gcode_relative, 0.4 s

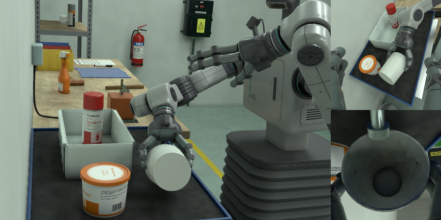R 557 345 1040, 15 83 -53, -98 18 0, 97, tips 0 -58 146, 12 56 147, -12 56 147. L 487 432 1299, 50 -67 -55, -86 -35 -37, 126, tips 0 75 145, 12 -74 147, -12 -74 147. Camera 870 1291 1467, -29 -92 -27, -96 28 8

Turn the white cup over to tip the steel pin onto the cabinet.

T1 G91 G1 X-0.7 Y-5.5 Z0.4 A5.1 B-0.6 C-0.2 S81.9
